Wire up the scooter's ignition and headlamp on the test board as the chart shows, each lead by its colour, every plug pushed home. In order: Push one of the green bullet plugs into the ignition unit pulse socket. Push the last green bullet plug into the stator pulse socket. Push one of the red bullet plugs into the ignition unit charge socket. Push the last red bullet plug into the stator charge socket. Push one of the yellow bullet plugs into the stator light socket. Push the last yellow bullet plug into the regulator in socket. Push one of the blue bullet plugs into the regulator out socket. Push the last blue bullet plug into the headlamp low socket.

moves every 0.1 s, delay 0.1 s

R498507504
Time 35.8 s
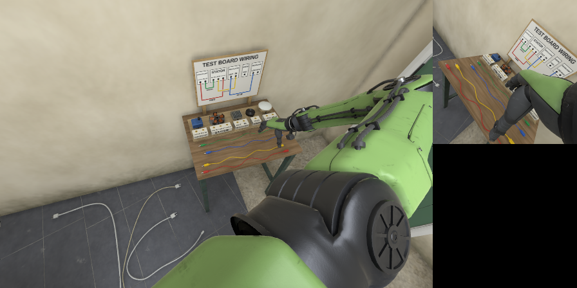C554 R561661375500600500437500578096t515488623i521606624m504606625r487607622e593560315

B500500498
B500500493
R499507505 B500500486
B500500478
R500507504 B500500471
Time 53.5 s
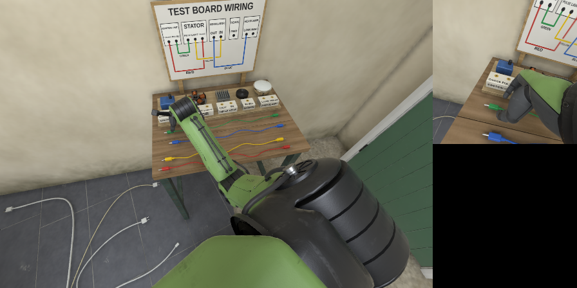C554 R452637373468595498494500600018t515523624i515570625m506543574r490540566e514626299

R496512501500500501500t500504500i500497500
R492522502500500502500t500505500
R491525502500500502500i500496500
R492521502500500502500t500504500i500496500
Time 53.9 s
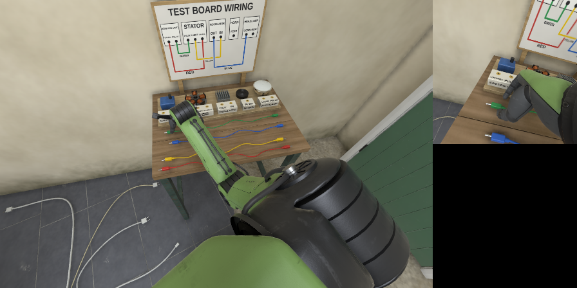C554 R450644373466594498494500600013t515528624i515567625m506543574r490540566e513627297

R494516501t500503500i500496500
R496512501t500503500i500496500
Rt500503500i500496500
R498503500t500503500i500496500
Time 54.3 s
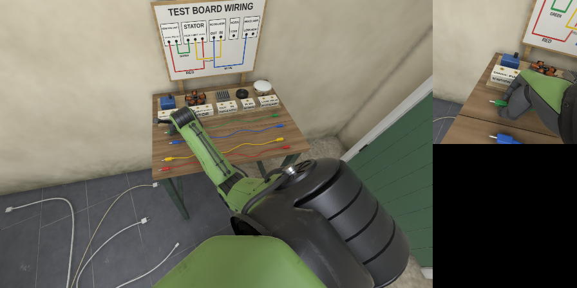C554 R449648374465594498493500600007t515531624i516562625m506543574r490540566e513627296

R499503500500500500500t499504500i500496500
Rt499504500i500496500
Rt499504500i500496500
Rt500505500i501495500
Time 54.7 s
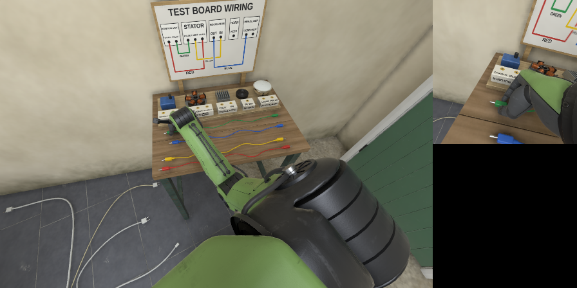C554 R448648374465594498493500600003t515533625i516558626m506543574r490540566e513627296

Rt500504499i501497499
Rt501511496i502491496m500500498r500500498
Rt501517493i502485493m500500497r500500497
Rt501519493i502483493
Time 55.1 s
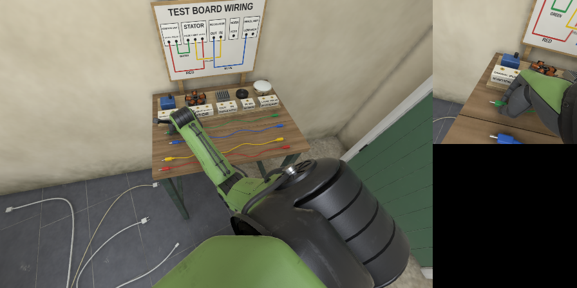C554 R448648374465594498493500600000t516535624i516557625m506544572r490540564e513627296

Rm500500497r500500497
Rm500500497r500500497
Rm500500497
Rm500500497r500500497
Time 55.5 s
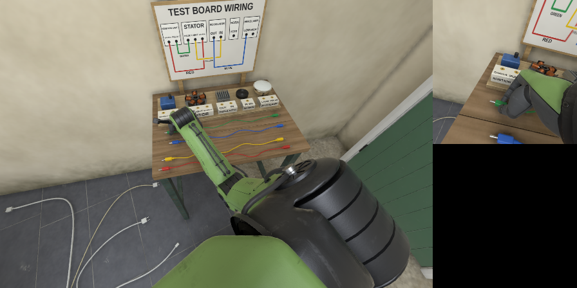C554 R448648374465594498493500600000t516535624i516556625m506544569r490540560e513627296

R499500500501499499500
R499491501503497498500t501519493i503483493m500500497r500501497
R499481501506494497500t501516494i503485494m500500497
R498477501509489494500t501510497i502491497m500500497r500501498
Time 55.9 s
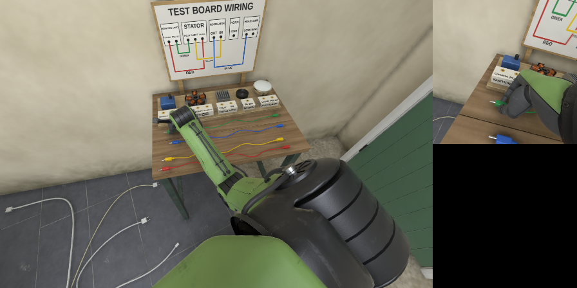C554 R448644374467594500489496599000t515535624i516557625m506544566r490541557e513627296

R498480500512484491500t500508498i501493498m500500497r500501499
R497482501514482489500r500501499
R497484501516482489500t501508498m500501498r500501499
R497484501516482489500
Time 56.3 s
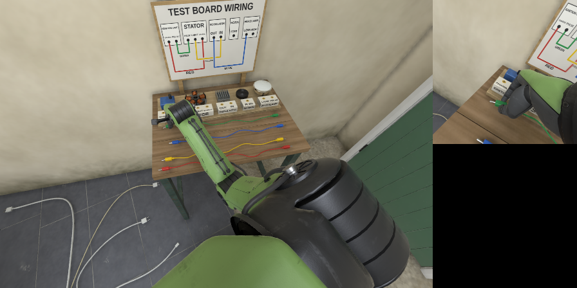C554 R448635375481597514461479590001t515535624i516557625m506545563r490542556e512627297

R498486501516483489500t501509497i502491497
R498485502517484489500t501508497
R498487503517484489500i501492497
R498487504518485488500
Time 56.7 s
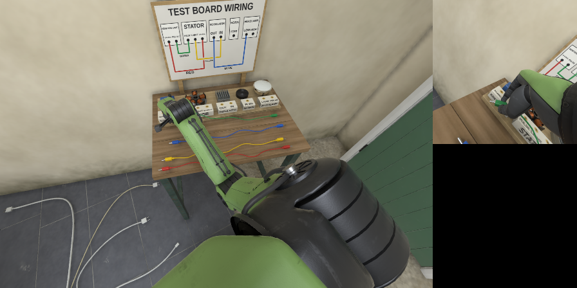C554 R448629377490594532440469574002t516535624i516557625m506545563r490543556e512627296

R499489504518486488500
R499489505519486487500
R499490507519487487500
R499491508519488487500
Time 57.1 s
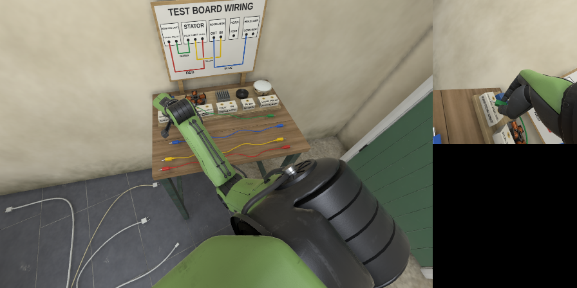C554 R448623381498582557420465548002t516534624i516557625m506545563r490543556e512628295

R499493509519489486500
R499496511519489485500
R499499513519490485500
R499503514519491485500
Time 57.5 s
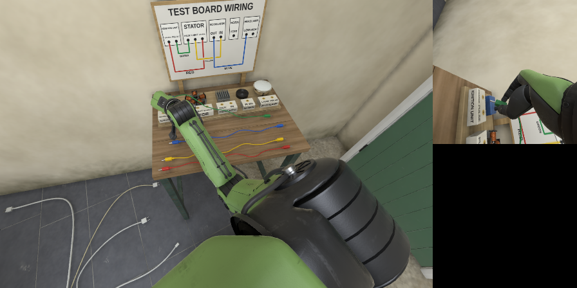C554 R449621386503566575409471529002t516534624i516557625m506545563r490543556e513628295

R499507514519491484500
R498511512517492484500
R498514510515493485500
R498516508512494488500
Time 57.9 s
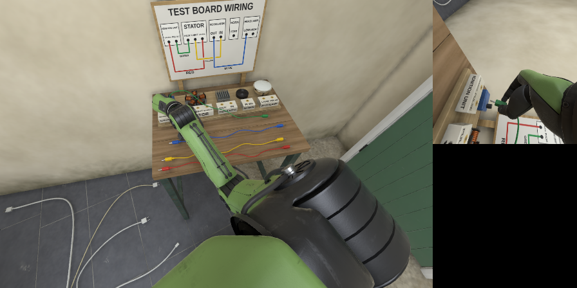C554 R448623391506545589402487513002t516534624i516557625m506545563r490543556e514628294

R499518507510496490500
R498517506506497493500
R498514504
R498508502501500499500
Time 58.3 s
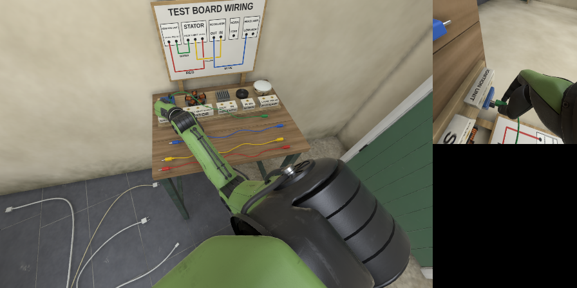C554 R448629394506536593400497508002t516534624i516557625m506545563r490543556e514629294

hold
hold
hold
hold
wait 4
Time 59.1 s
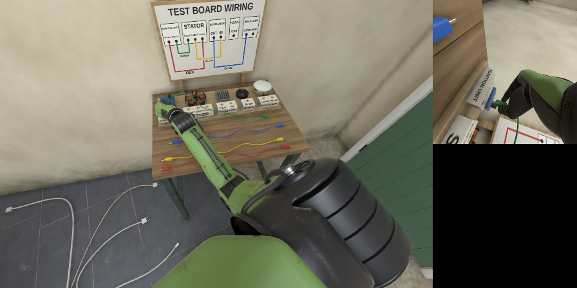C554 R448629394506535593400497508002t516534624i516557625m506545563r490543556e514629294

R498502500500500500500
hold
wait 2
R499504499
R499506500500500501500
